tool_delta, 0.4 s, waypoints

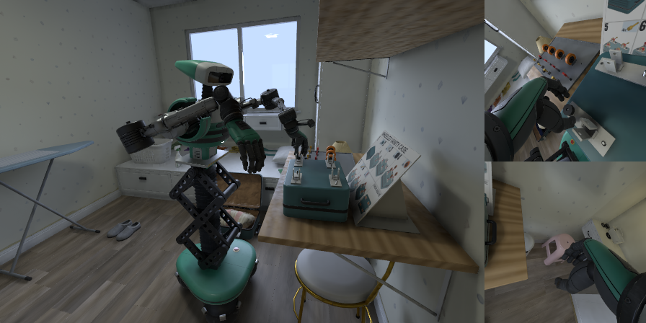R 18 219 650, 1 100 0, 57 0 -82, 42, tips 15 18 125, 21 75 125, 4 76 125, -12 76 122, -28 78 109. L 264 318 1069, -1 100 -1, -65 -1 -76, 42, tips 15 -18 124, 24 -75 125, 6 -76 125, -10 -40 66, -22 -39 59. Base. Camera 1336, -1 30 95, 100 4 0

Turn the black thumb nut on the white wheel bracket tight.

R500500500500500500501t500500499i500500500m500500500r500500500l500500500 L492489500500500500499t500500500m500501500r500500500l500500500 B500500500
